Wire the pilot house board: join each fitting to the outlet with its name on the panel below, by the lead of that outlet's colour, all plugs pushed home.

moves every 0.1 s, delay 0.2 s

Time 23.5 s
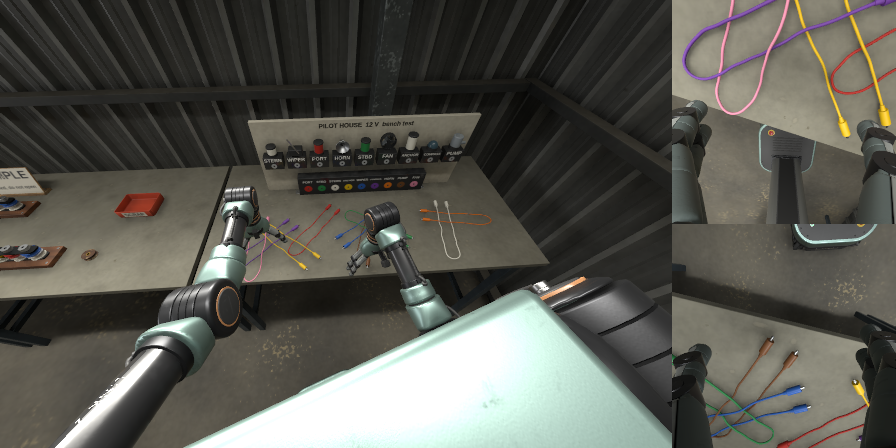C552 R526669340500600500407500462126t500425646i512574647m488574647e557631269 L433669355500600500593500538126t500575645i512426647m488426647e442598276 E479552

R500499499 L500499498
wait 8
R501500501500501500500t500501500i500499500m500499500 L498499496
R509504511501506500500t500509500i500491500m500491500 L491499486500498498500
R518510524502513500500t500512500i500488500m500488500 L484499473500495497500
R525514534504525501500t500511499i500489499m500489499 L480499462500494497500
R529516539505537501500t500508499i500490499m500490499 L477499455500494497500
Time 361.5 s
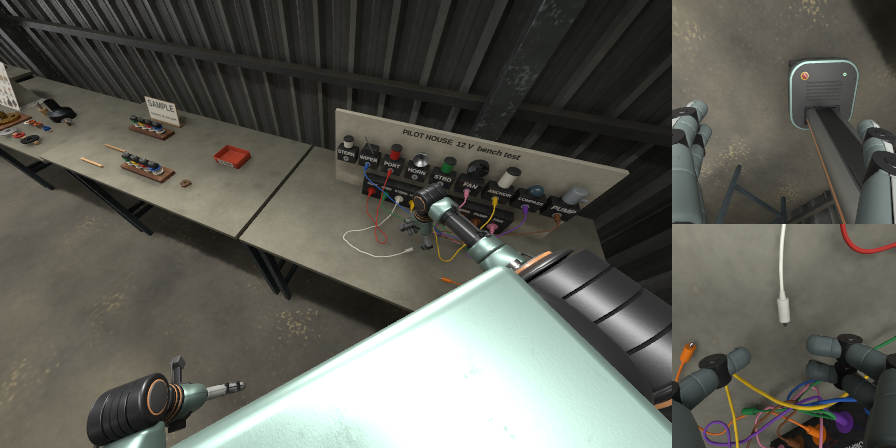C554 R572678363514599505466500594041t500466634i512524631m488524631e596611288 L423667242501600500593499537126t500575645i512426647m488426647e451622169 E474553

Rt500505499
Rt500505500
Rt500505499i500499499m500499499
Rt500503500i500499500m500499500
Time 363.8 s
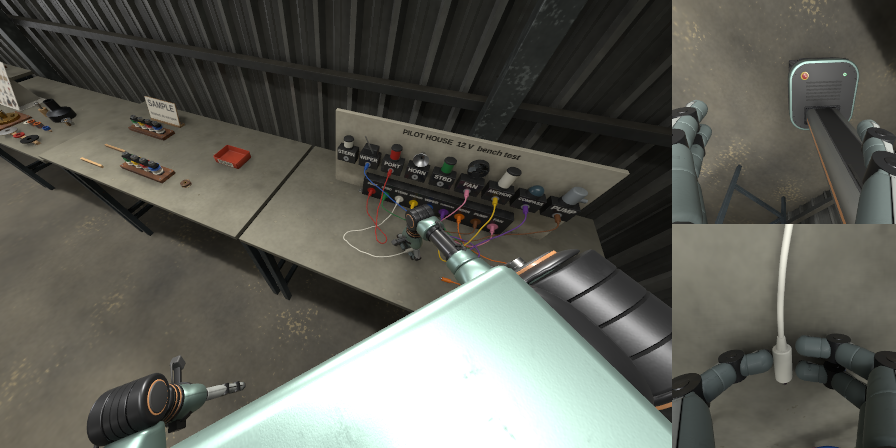C554 R570700363510599504463500593016t500483630i512516630m488516630e584619287 L423667242501600500593499537126t500575645i512426647m488426647e451622169 E474553

Rt500501500i500495500m500495500
Rt500503497i500497498m500497498
Rt500513491i500490494m500490494
Rt500522483i500484489m500483488
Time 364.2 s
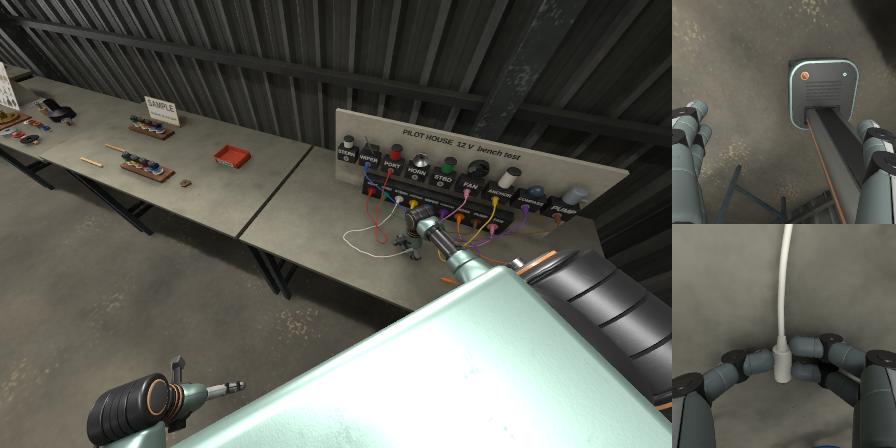C554 R570700363510599504463500593011t500484630i512512631m488512631e584619287 L423667242501600500593499537126t500575645i512426647m488426647e451622169 E474553

Rt500522483i500482488m500482488
R500495499t500523483i500481488m500480488
R500491499
R500485499
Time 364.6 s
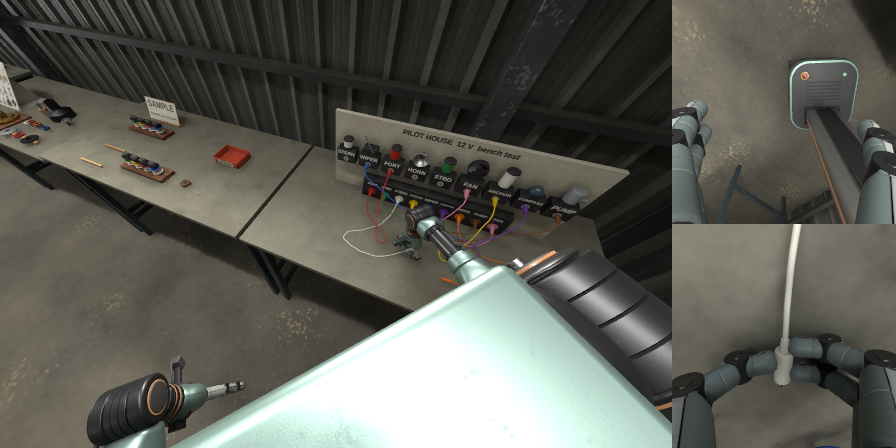C554 R570700362510599504463500593007t500487628i512511629m488511629e584619287 L423667242501600500593499537126t500575645i512426647m488426647e451622169 E474553

R500479499t500523482i500479487m500478487
R500470499
R499462499
R498450500500499500500
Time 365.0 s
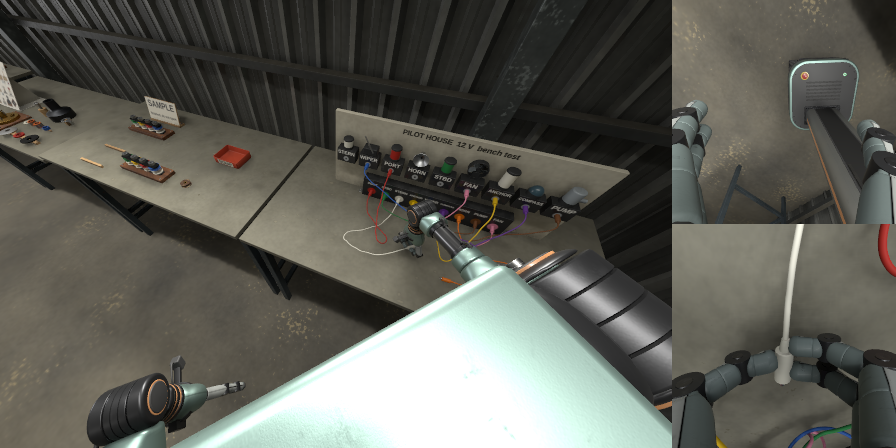C554 R570693362510599504463500593006t500487629i512511630m488511630e587617287 L423667242501600500593499537126t500575645i512426647m488426647e451622169 E474553

R495441502500498500500t500524480i500478485m500478485
R482444508500491500500
R468451515500483500500
R455463521499478500500
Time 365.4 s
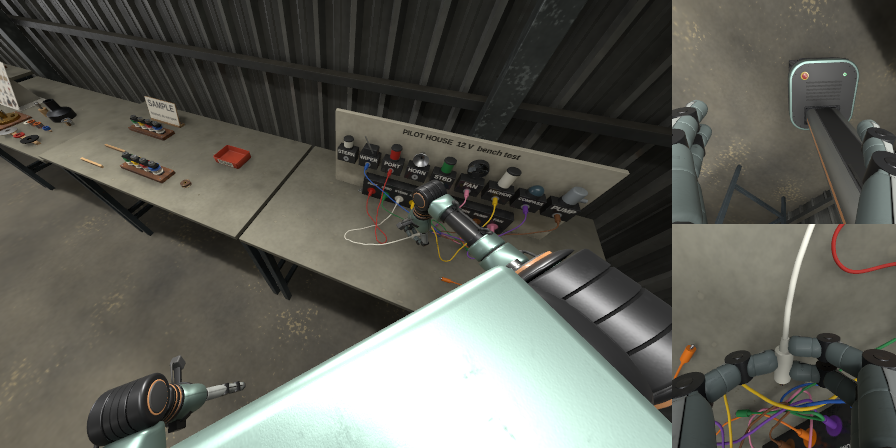C554 R568671364510599505460500592006t500487629i512510631m488511631e597610289 L423667242501600500593499537126t500575645i512426647m488426647e451622169 E474553

R447471525500474499500
R443476527500472499500
R445477526500471499500
R448478524501474500500
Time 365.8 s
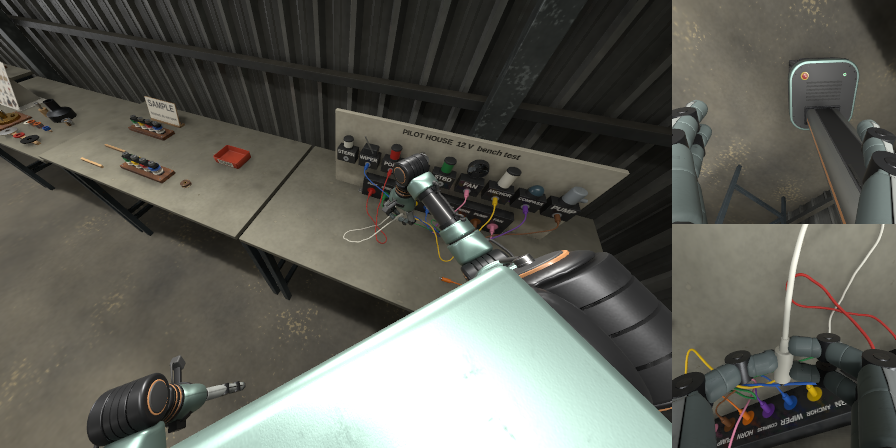C554 R549657373508599507431500573006t500487629i512510631m488511631e582614298 L423667242501600500593499537126t500575645i512426647m488426647e451622169 E474553

R453480522501478500500
R462483518501485500500
R471487514501490500500
R485493506
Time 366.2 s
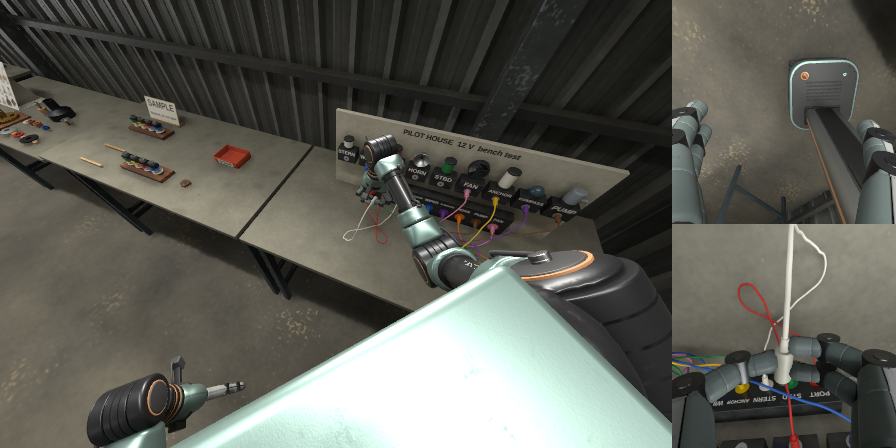C554 R527648383505599510410500544006t500487629i512510631m488511631e557616307 L423667242501600500593499537126t500575645i512426647m488426647e451622169 E474553

R495497501
hold
hold
hold
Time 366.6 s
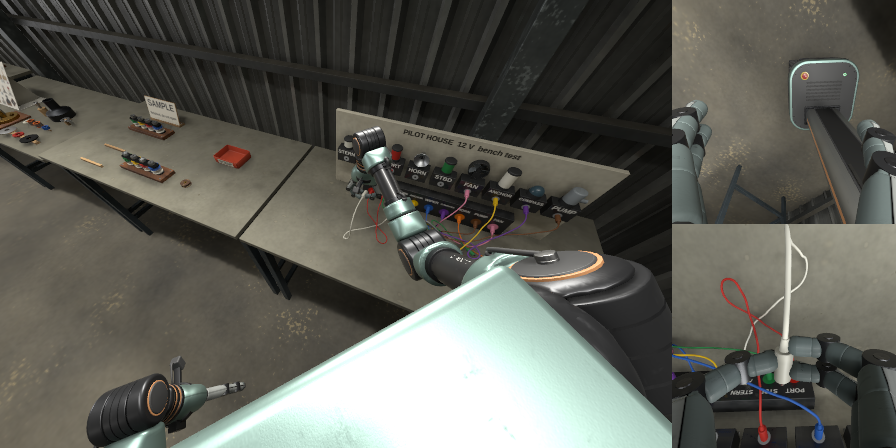C554 R521646386505599511408500539006t500487629i512510631m488511631e548614311 L423667242501600500593499537126t500575645i512426647m488426647e452622169 E474553

hold
B503498501
B513494505
B526488511
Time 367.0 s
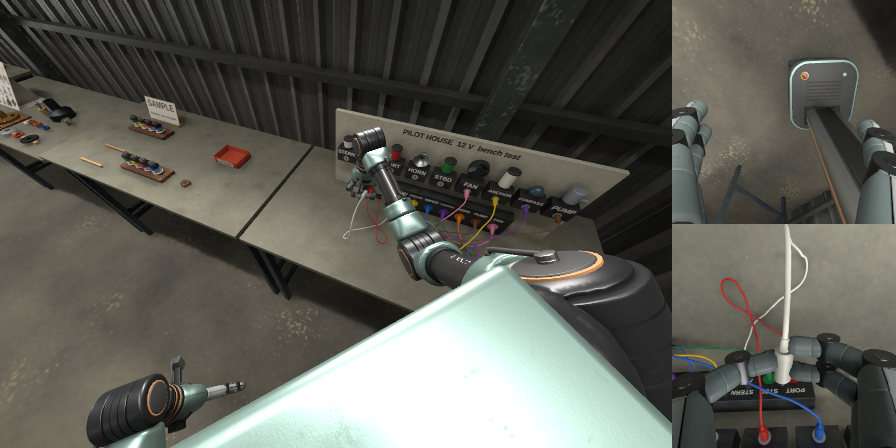C554 R521646386505599511408500539006t500487629i512510631m488511631e548614311 L423667242501600500593499537126t500575645i512426647m488426647e451622169 E474553

B539482516
B548477519
B554474521
B554474522
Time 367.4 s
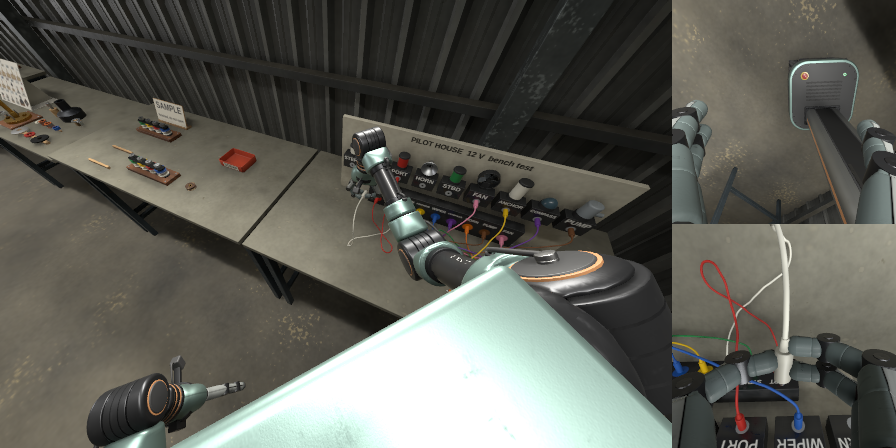C553 R521645387505599512408500539006t500487629i512510631m488511631e549614310 L423667243501600501593498537126t500575645i512426647m488426647e451622169 E474553

B550477521
B541481517
R500495493 B530486513
B518492508
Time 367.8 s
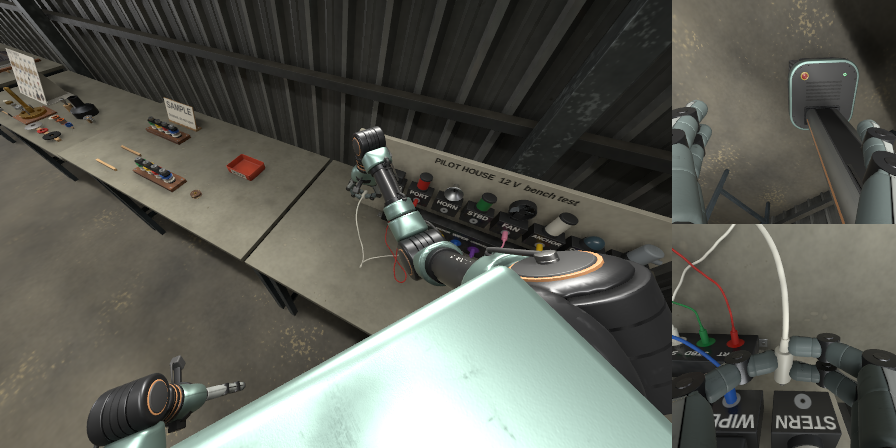C554 R521647385505599510408500539006t500487629i512510631m488511631e548614305 L423667241501600500593499537126t500575645i512426647m488426647e451622164 E474553

hold
hold
hold
hold
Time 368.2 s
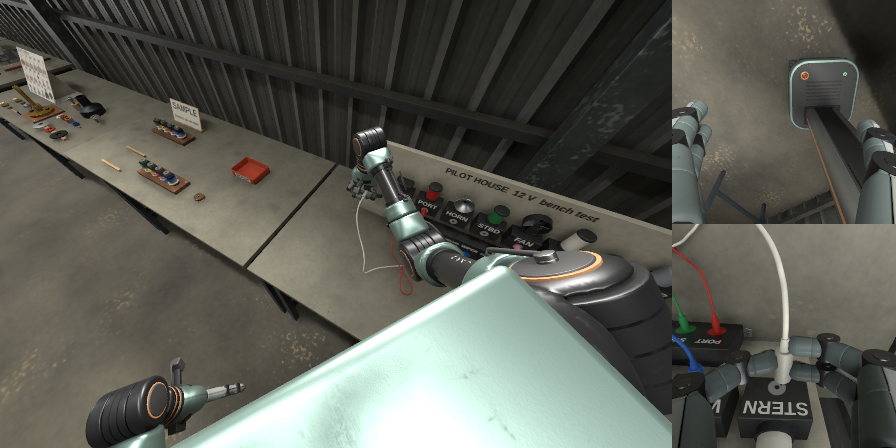C554 R522646385505599511408500539006t500487629i512510631m488511631e549614309 L424667241501600500593499537126t500575645i512426647m488426647e452621167 E474553

hold
hold
hold
hold
